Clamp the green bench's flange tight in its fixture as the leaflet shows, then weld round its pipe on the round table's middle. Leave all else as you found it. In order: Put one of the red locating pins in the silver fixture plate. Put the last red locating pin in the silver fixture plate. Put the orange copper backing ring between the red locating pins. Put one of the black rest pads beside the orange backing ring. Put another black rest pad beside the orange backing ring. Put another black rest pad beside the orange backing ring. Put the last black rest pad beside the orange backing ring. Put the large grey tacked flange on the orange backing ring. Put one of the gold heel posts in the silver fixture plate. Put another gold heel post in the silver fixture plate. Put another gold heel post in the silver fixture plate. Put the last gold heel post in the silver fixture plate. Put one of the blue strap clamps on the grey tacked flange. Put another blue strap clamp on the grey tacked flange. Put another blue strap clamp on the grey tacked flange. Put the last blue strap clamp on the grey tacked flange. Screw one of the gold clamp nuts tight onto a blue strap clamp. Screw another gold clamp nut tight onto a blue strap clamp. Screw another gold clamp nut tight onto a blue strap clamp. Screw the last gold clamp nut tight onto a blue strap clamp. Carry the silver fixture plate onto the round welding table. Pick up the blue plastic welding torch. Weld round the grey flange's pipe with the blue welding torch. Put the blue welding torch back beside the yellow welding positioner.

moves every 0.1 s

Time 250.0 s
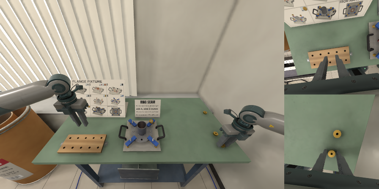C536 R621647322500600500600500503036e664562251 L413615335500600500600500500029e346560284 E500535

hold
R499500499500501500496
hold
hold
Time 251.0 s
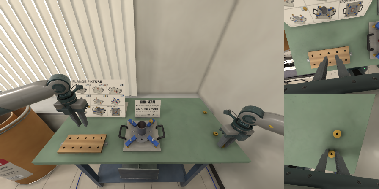C536 R621648322500600500600500502026e664562251 L413615335500600500600500500029e346560285 E500535

hold
R500497499
R500491499
R500483499500499500500
R499472499500496500500
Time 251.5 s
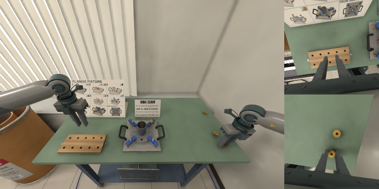C536 R621645322500600500600500503026e664562251 L413615335500600500600500500029e346560284 E500535

R496462499500491500500
R488452499500486500500
R477448499500481500500e498491513
R461454500500478500500e495494526
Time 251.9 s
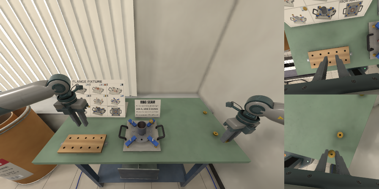C536 R617631322500600500598500518026e664560251 L413615335500600500600500500029e346561285 E500535

R448465500500477500500e491496538
R437479500500477500500e488501547
R432489500499479500500e484503555
R429496500499480500500e479506561
